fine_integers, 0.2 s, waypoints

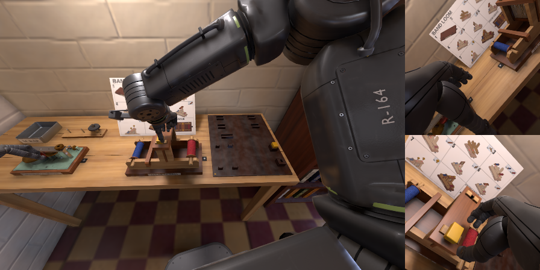R 467 29 221, -7 4 -100, 96 -25 -8, 40, tips 12 13 104, 20 66 105, 5 65 105, -8 34 55, -18 33 50. L 401 381 236, 0 0 -100, -91 42 0, 81, tips 13 10 103, 18 -89 104, 3 -90 105, -11 -90 102, -24 -88 86. Base. Head -14 46. Camera 131 -17 542, 67 -17 -72, -25 -97 0
46698,2868,22086,-24252,-18734,526,4036,1248,1266,10430,2023,6578,10487,493,6544,10503,-825,3371,5523,-1796,3252,5045,40122,38135,23649,16896,-26442,-18,8060,1264,1036,10330,1774,-8905,10425,332,-8955,10525,-1055,-9011,10210,-2367,-8788,8574,0,0,0,-2489,7999

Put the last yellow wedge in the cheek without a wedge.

46576,-3269,21828,-24307,-18778,465,4042,1257,1272,10371,2021,6601,10489,504,6473,10515,-827,3373,5504,-1832,3257,4997,40157,38067,23667,16902,-26446,-26,8060,1264,1036,10330,1774,-8905,10425,332,-8955,10525,-1055,-9011,10210,-2367,-8788,8574,-1,-11,-2,-2480,7999
